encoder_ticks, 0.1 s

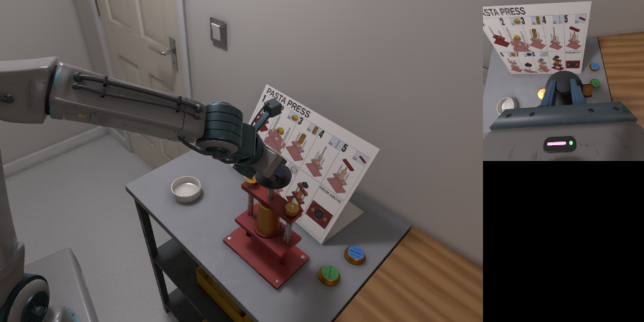R joints -49 11 -67 108 47 37 125, 604 -50 1159, 65 12 -75, 18 -98 0, 26. Torso joints 505. Camera 240 -465 1641, 43 63 -65, 84 -55 2
1490,2174,1285,3280,2579,2466,3468,26,505

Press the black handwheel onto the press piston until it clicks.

1502,2177,1297,3292,2597,2455,3449,13,505
